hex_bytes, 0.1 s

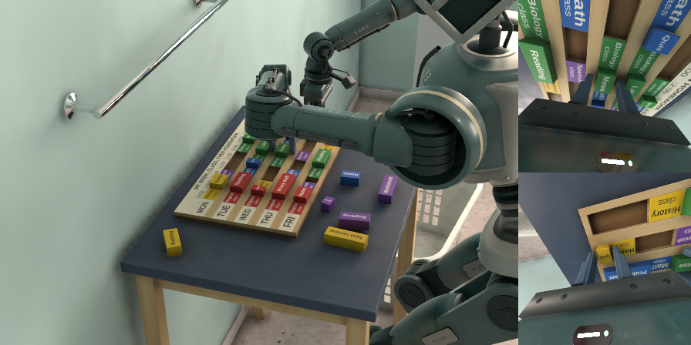R 121 947 1771, 0 100 -1, -32 -1 -95, 31. L 26 947 1652, 7 98 19, -94 0 34, 42. Base. Camera 983, -2 52 85, 100 3 0

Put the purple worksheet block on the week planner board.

8127F7795800800800B887E77F87938008008009EE800800800
